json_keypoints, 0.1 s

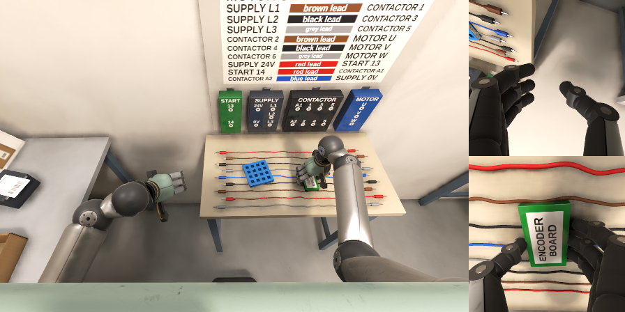R 564 -316 870, 8 -2 -100, -7 100 -2, 52, tips 0 -36 145, 23 41 146, 0 34 147, -23 34 147. L 468 210 1011, 61 -11 -78, -11 97 -22, 33, tips 0 27 145, 23 -24 146, 0 -24 146, -23 -25 147. Base. Head 0 54. Camera 125 1 1643, 58 0 -81, 0 -100 0
{"right": {"points": [554.8, -313.9, 989.7, 566.9, -352.2, 871.0, 561.7, -280.0, 869.3], "thumb": [0.0, -35.8, 144.7], "index": [23.0, 40.9, 146.1], "middle": [0.0, 34.3, 146.9], "ring": [-23.0, 33.9, 146.8]}, "left": {"points": [394.5, 223.6, 1105.1, 465.3, 235.6, 1005.5, 470.9, 184.7, 1017.1], "thumb": [0.0, 26.5, 145.1], "index": [23.0, -24.4, 146.3], "middle": [0.0, -23.7, 146.3], "ring": [-23.0, -24.6, 146.7]}, "base": [0.0, 0.0, 0.000], "head": [-0.002, 0.949]}

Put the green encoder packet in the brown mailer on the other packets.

{"right": {"points": [551.8, -313.9, 1001.6, 563.7, -345.9, 883.0, 559.5, -288.5, 881.1], "thumb": [0.0, -23.8, 142.4], "index": [23.0, 37.4, 146.8], "middle": [0.0, 23.6, 145.0], "ring": [-23.0, 24.3, 145.5]}, "left": {"points": [395.2, 222.8, 1104.9, 466.0, 235.2, 1005.2, 471.6, 183.9, 1016.9], "thumb": [0.0, 26.9, 145.0], "index": [23.0, -24.5, 146.2], "middle": [0.0, -23.5, 146.3], "ring": [-23.0, -24.7, 146.7]}, "base": [0.1, 0.2, 0.000], "head": [-0.004, 0.950]}
